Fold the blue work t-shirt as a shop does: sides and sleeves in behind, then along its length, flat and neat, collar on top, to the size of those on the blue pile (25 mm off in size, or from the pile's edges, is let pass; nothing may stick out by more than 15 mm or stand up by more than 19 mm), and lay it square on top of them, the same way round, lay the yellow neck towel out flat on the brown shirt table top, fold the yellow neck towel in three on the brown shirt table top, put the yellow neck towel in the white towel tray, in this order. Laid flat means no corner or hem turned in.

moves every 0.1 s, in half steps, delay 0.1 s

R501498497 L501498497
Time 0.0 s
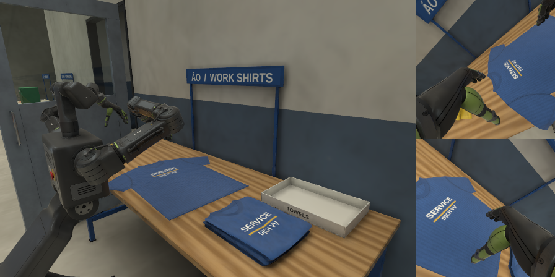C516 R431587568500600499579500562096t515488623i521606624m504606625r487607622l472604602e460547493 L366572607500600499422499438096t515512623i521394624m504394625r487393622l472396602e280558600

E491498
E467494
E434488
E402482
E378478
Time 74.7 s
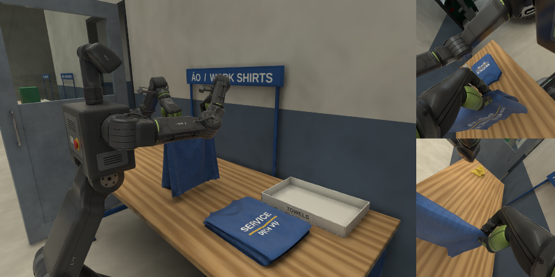C516 R498564567500600500441500580003t515528624i521547624m504547625r488547622l472549609e497552488 L455564527499600500438499578003t514467625i521449626m506449625r487452622l473451609e406560595

B501462500
B501472500
B500482500
hold
hold
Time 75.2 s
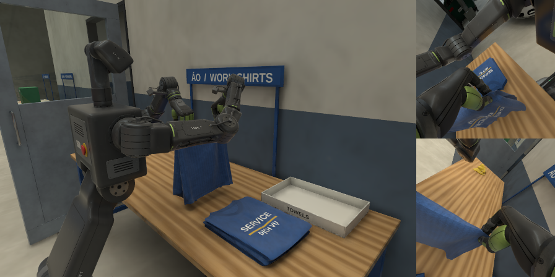C516 R510564552500600500441500581003t515528624i521547624m504547625r488547622l472549609e509551473 L468564512499600500438499578003t514467625i521449626m506449625r487452622l473451609e418561581

hold
hold
hold
hold
hold
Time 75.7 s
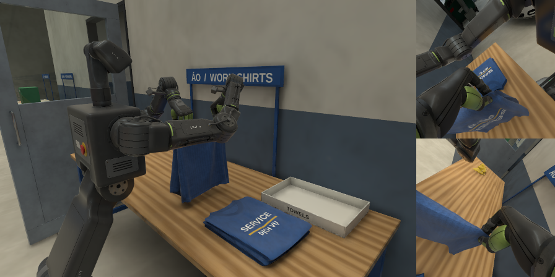C516 R509564553500600500441500581003t515528624i521547624m504547625r488547622l472549609e509552473 L467564513499600500438500578003t514467625i521449626m506449625r487452622l473451609e418560580

hold
hold
hold
hold
hold
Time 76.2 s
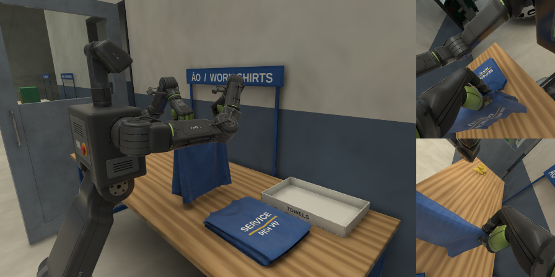C516 R510564553500600500441500581003t515528624i521547624m504547625r488547622l472549609e509552473 L467564512499600500438500578003t514467625i521449626m506449625r487452622l473451609e418560580

hold
hold
hold
hold
hold
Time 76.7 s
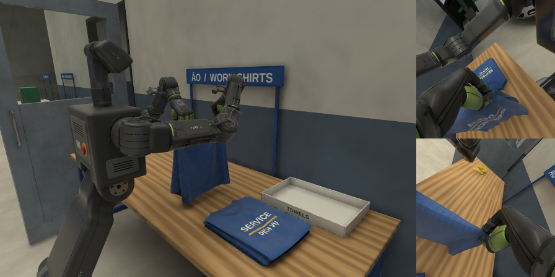C516 R510564553500600500441500581003t515528624i521547624m504547625r488547622l472549609e509552473 L467564512499600500438500578003t514467625i521449626m506449625r487452622l473451609e418560580

hold
hold
hold
hold
hold
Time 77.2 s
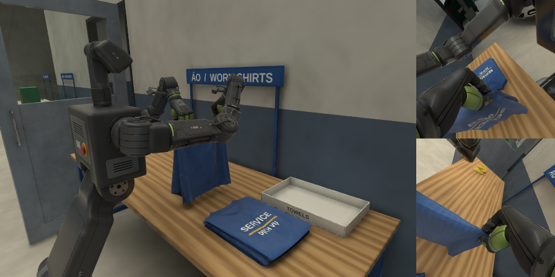C516 R510564553500600500441500581003t515528624i521547624m504547625r488547622l472549609e509552473 L467564512499600500438500578003t514467625i521449626m506449625r487452622l473451609e418560580

hold
hold
hold
hold
hold
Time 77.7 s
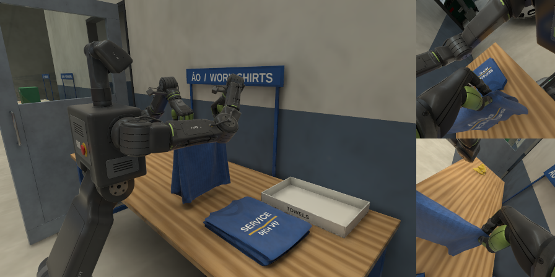C516 R510564553500600500441500581003t515528624i521547624m504547625r488547622l472549609e509552473 L467564512499600500438500578003t514467625i521449626m506449625r487452622l473451609e418560580

hold
hold
hold
hold
hold
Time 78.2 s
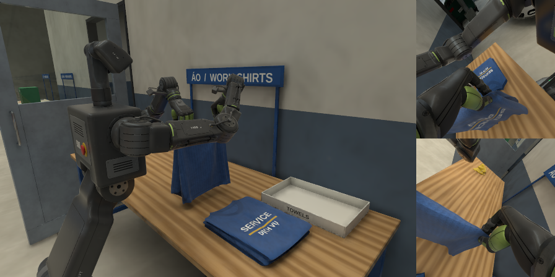C516 R510564553500600500441500581003t515528624i521547624m504547625r488547622l472549609e509552473 L467564512499600500438500578003t514467625i521449626m506449625r487452622l473451609e418560580

hold
hold
hold
hold
hold
hold
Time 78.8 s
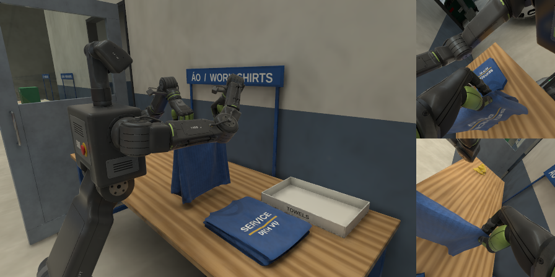C516 R510564553500600500441500581003t515528624i521547624m504547625r488547622l472549609e509552473 L467564512499600500438500578003t514467625i521449626m506449625r487452622l473451609e418560580

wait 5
R498502493 L499502494
R499508489500498500500 L500508490500498500500
R501514486500496500500 L504514482500496500500
R503518480500494500500e508510486 L506520477501494498500m499511494
R508522473e515508471 L511524473
R515522471502498501500e516510467 L516524470
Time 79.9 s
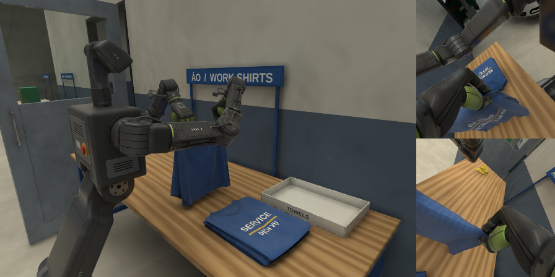C516 R510567550500600500439500579003t515529624i521547624m504547625r488547622l472549609e510554470 L468567509500600500436500577003t514467625i521449626m504449625r487452622l473451609e419562579

R519520469502498501500 L520522468502498501500t506458479i497524488
R520520468502498501500 L522520466
R522520466502500501500 L522518469502500501500
R523518467503500502500 L522518469502500501500
R523516467 L522518469502500501500
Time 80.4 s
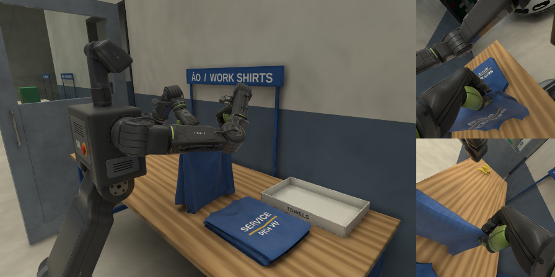C516 R516573542499600501438498578003t515529624i521547625m504547625r488547622l472549609e514559461 L474573501499600501435498576003t514467625i522450626m501450625r487452622l473451609e425564574

R522516469502500501500 L523516467503500500500
R520516468502500501500 L523516467503500500500
R522514466502500501500 L523514467502500501500
R523510467502500501500 L522510466502500501500
R523506467502500501500 L523508467502500501500
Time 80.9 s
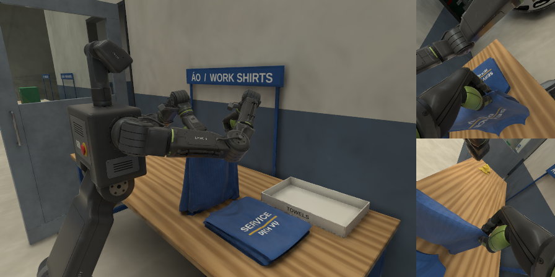C516 R523579533497600504438496578003t515529624i521547625m504547625r488547622l472549609e516563453 L481579492497600504435495576003t514467625i522450626m501450625r487452622l473451609e432565567

R523506467 L522506469502500501500
R523508467502500501500 L523506467
R525506466 L523506467503500500500e521482476
R525504466 L523504467e521466481
R525502466502500501500 L525502466e518460484
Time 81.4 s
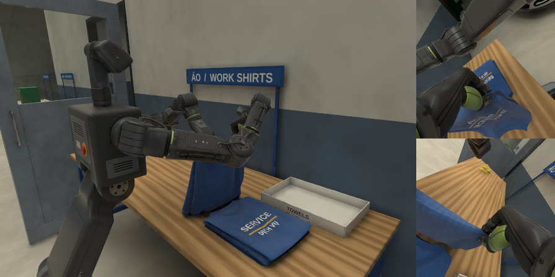C516 R530581524496600505438493578003t515529624i521547625m504547625r488547622l472549609e518565446 L488581483496600506435493576003t514467625i522450626m502450625r487452622l473451609e439562559

R523502467 L525502469500500500500e518460481
R521502471 L522502472e516462480
R518498474 L518498474500500500500e515466478
R513498480500500500500 L513498480e511470483
R507498488 L507498488e508482486
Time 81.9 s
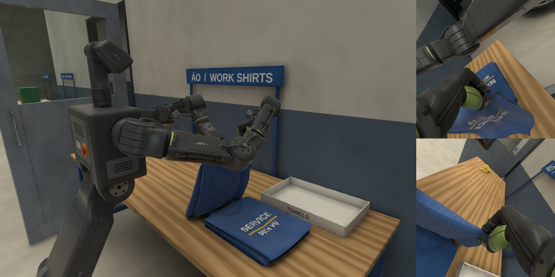C516 R537582516495600506438492578003t515529624i521547625m504547625r488547622l472549609e519565441 L495582475495600507435492576003t514467625i522450626m502450625r487452622l473451609e444552553

R501498496 L502498494500500500500e505494491
R498496499500500500500 Le501494498
L496498502
hold
hold
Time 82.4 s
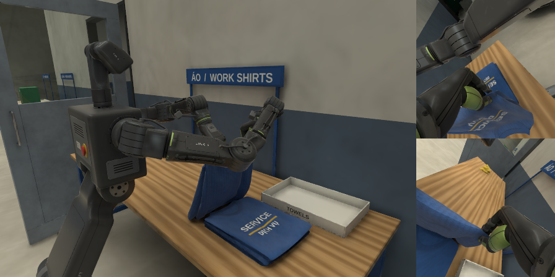C516 R539583514495600506438492578003t515529624i521547625m504547625r488547622l472549609e519566440 L497583473494600507435491576003t514467625i522450626m502450625r487452622l473451609e444549552

hold
R494498501
R493498502 L494498501
hold
hold
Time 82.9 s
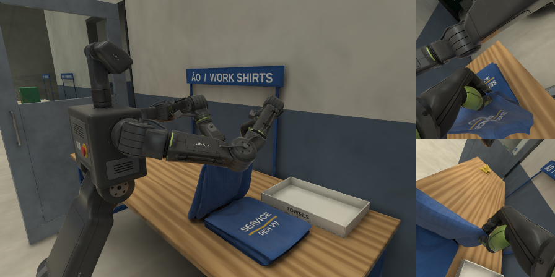C516 R539582514495600507438492578003t515529624i521547625m504547625r488547622l472549609e519566440 L497583473495600507435491576003t514467625i522450626m502450625r487452622l473451609e444548552

hold
hold
hold
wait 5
R496496502 L496496502
R495496503 L495496503 B500498500
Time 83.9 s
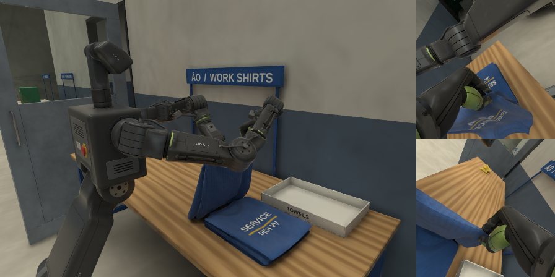C516 R538582514495600507438492578003t515529624i521547625m504547625r488547622l472549609e519566440 L496583473495600507435491576003t514467625i522450626m502450625r487452622l473451609e444548552

R492498504 L492498504 B500497500
R492498504 L492498504 B500496500
R491498505 L491498505 B500496500
R488496508 L491498508 B500495500
R487498510 L490498510 B500495500
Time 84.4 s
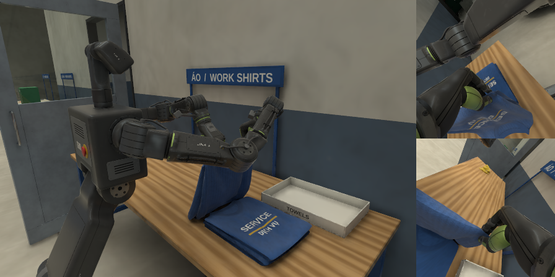C516 R538582514495600507438491578003t515529624i521547625m504547625r488547622l472549609e520566439 L496583473495600507435491576003t514467625i522450626m502450625r487452622l473451609e445548553

R488498511 L488496511 B501494500
R488496511 L486496512 B501493500
R488496511 L486498512 B500492500
R486498512 L486498512 B500491500
R483496512e498496506 L484498513 B500491500
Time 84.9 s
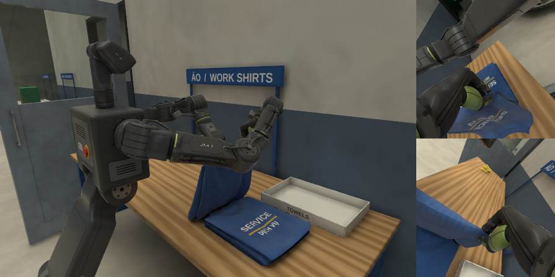C516 R539582515495600506438492578003t515529624i521547625m504547625r488547622l472549609e522566439 L496583474495600507435491576003t514467625i522450626m502450625r487452622l473451609e445549553

R483496515e498494509 L483498515 B500490500
R484496518 L484498518 B500489500
R481498518 L482498519 B501489500
R481498518 L481498518 B501488500
R479498519 L479498519 B501488500
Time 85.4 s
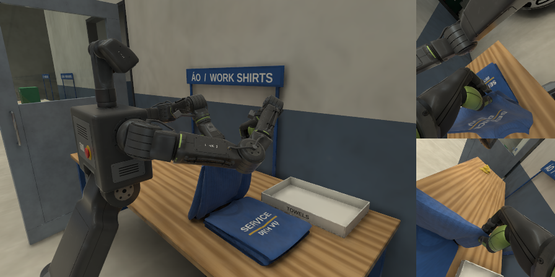C516 R538582515495600507438492578003t515529624i521547625m504547625r488547622l472549609e525566436 L496583474495600507435491576003t514467625i522450626m502450625r487452622l473451609e446549553

R479498519 L479498519 B500487500
R479496519 L479496519 B500487500
R478496521 L478496521 B500486500
R478496521 L478498521 B501485500
R477498523 L477498523 B501485500
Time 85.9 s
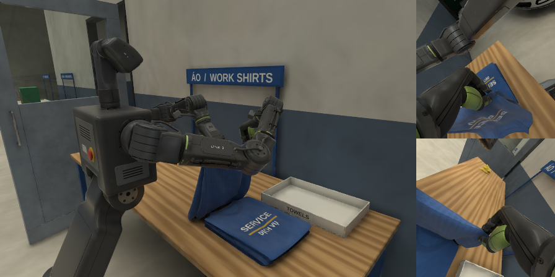C516 R538582515495600506438492578003t515529624i521547625m504547625r488547622l472549609e529567434 L496582474495600507435491576003t514467625i522450626m502450625r487452622l473451609e446550553

R477498523 L477498523 B501485500
R476496524 L477498525 B500484500
R474496526 L476498524 B500484500
R476496524 L474496523 B501484500
R476498524 L474496526 B501484500
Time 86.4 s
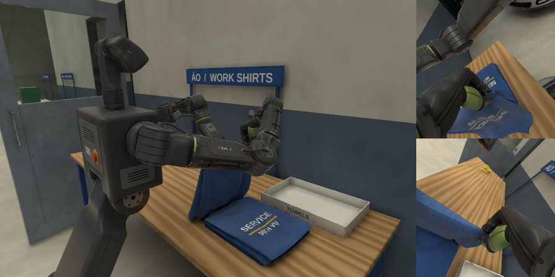C516 R538582515495600506438492578003t515529624i521547625m504547625r488547622l472549609e533567433 L496583474495600507435492576003t514467625i522450626m502450625r487452622l473451609e446551553

R474498526 L476498527 B500483500
R474498526 L476500527 B500483500
R473496524 L474498523 B501483500
R476498524 L474498523 B501483500
R474498526 L474498526 B501482500
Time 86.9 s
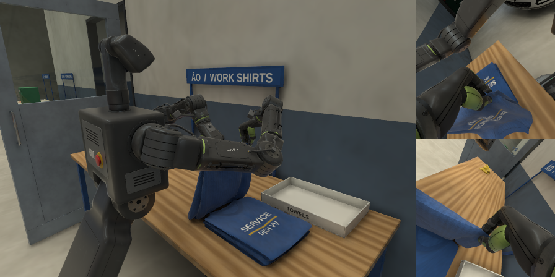C516 R538582515495600507438492578003t515529624i521547625m504547625r488547622l472549609e537567431 L496582474495600506435492576003t514467625i522450626m502450625r487452622l473451609e445553552

R474498526 L474498526 B501482500
R476496524 L477498525 B501483500
R476498524 L474498526 B500483500
R474496526 L474498526 B500483500
R474496526 L474498523 B500482500
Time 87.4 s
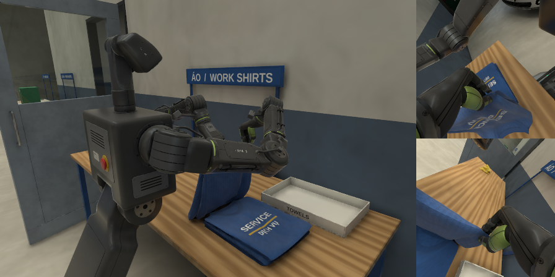C516 R538583515495600506438492578003t515529624i521547625m504547625r488547622l472549609e541567430 L496583474495600506435492576003t514467625i522450626m502450625r487452622l473451609e443554550

R476496524 L476498524 B501483499
R477498523e492490519 L477498525 B501483500
R477498523 L477498525 B501483500
R476498524 L477498523 B501483500
R477498523 L477496520 B500484500
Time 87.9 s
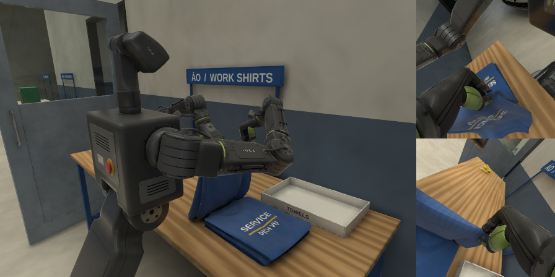C516 R538582515495600506438492578003t515529624i521547625m504547625r488547622l472549609e545565428 L496583474495600506435492576003t514467625i522450626m502450625r487452622l473451609e440555547

R478498521 L478498521 B500485500
R477496520 L477498523 B501485500
R477496520 L478498521 B501485500
R481498521 L481498521 B500485500
R482498519 L481498518 B500486500
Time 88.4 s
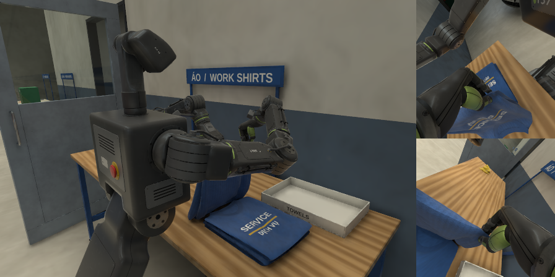C516 R538582515495600506438492578003t515529624i521547625m504547625r488547622l472549609e547564427 L496583474495600506435492576003t514467625i522450626m502450625r487452622l473451609e437556544

R479496517 L479498517 B501486500
R479498517 L481498518 B501486500
R484498518 L484498518503500500500 B500487500
R485498516 L486498514 B500488500
R484496513 L484498513 B501489500
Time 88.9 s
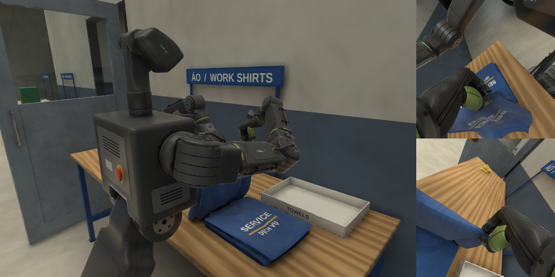C516 R538582515495600506438492578003t515529624i521547625m504547625r488547622l472549609e548563426 L496583474495600507435491576003t514467625i522450626m502450625r487452622l473451609e433556540

R483496512 L484498513 B501489500
R487498513 L486498514 B500490500
R488498511 L487498510 B500490500
R488496508 L488496508 B500491500
R488498508 L488496508 B500492500
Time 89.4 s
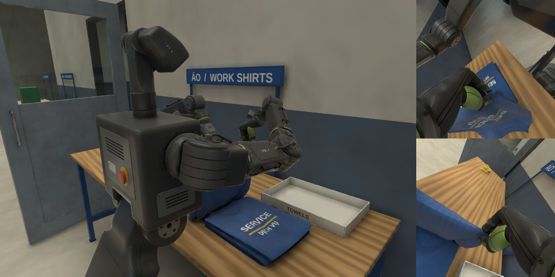C516 R538582515495600506438492578003t515529624i521547625m504547625r488547622l472549609e549561425 L496583474495600507435491576003t514467625i522450626m502450625r487452622l473451609e430556537

R489498507 L490498510 B500493500
R489496507 L491498508 B501493500
R491496505 L492498507 B501494500
R493498505 L495498503 B500495500
R493498502 L493498502e486494502 B500495500
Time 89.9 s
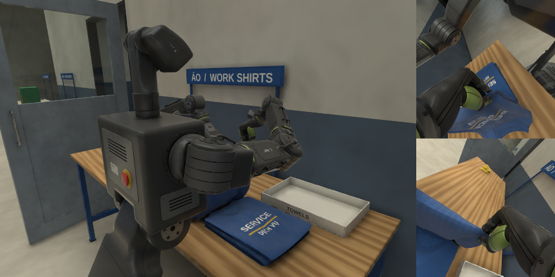C516 R538582515495600506438492578003t515529624i521547625m504547625r488547622l472549609e550560425 L496583474495600507435491576003t514467625i522450626m502450625r487452622l473451609e429556534

R492496501 L493498502 B500496500
R496496499 L496496502 B500497500
R498498499
R498498499 L498498499 B500499500
R498498499
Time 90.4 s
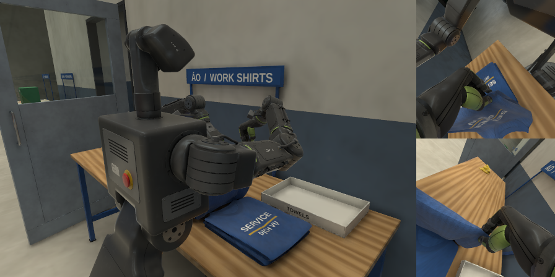C516 R538582515495600507438492578003t515529624i521547625m504547625r488547622l472549609e550560425 L496582474495600507435491576003t514467625i522450626m502450625r487452622l473451609e427555533

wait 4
L500498497
hold
R502498494 L502498494
R506498489 L506498489
R512500482502500501500e516498482 L512500482502500501500
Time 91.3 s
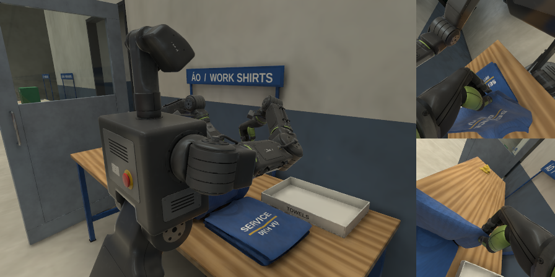C516 R538582515495600507438492578003t515529624i521547625m504547625r488547622l472549609e550560424 L496583474495600507435491576003t514467625i522450626m502450625r487452622l473451609e428555533

R520502472503500502500e527500473 L520502475503500502500
R525502466503500502500 L525504469
R527506463503500502500 L529506464503500502500
R529508464505500504500 L529510464503500502500
R527510466 L527510466504500501500
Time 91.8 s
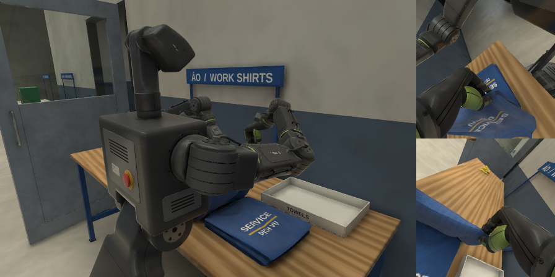C516 R544584509494599509438489578003t515529624i521547625m504547625r488547622l472549609e556562417 L502584468493599509436488576003t514467625i522450626m502450625r487452622l473451609e439556532

R525510466503500502500 L523512467504498501500
R523512467503500502500 L523514467503498502500
R523516467503500502500 L523518467503500502500
R522520469502498504500 L524522470503500502500
R524524470502500504500 L522526472503500502500
